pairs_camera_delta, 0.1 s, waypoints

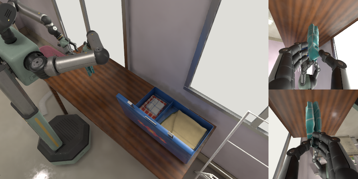R -392 -288 1649, -39 27 88, -63 62 -47, 0, tips 0 -10 146, 23 7 146, 0 7 149, -23 5 145. L -497 -315 1679, 59 65 48, 37 -75 55, 30, tips 0 24 145, 23 -23 146, 0 -23 147, -23 -23 147. Base. Camera 1452, 0 -60 -80

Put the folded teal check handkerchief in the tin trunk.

R: position x=+0 y=-1 z=+0 rotation rx=+0.5 ry=-0.1 rz=+0.1 thumb thumb_x=+0 thumb_y=+17 thumb_z=-8 index index_x=+0 index_y=+0 index_z=+0 middle middle_x=+0 middle_y=-26 middle_z=-14 ring ring_x=+0 ring_y=+0 ring_z=+0 | L: position x=+0 y=+3 z=-2 rotation rx=+0.0 ry=-1.4 rz=-2.6 grip=+1 thumb thumb_x=+0 thumb_y=+0 thumb_z=+0 index index_x=+0 index_y=+0 index_z=+0 middle middle_x=+0 middle_y=+0 middle_z=+0 ring ring_x=+0 ring_y=+0 ring_z=+0 | base forward=+0 left=+0 turn_left=+0.0
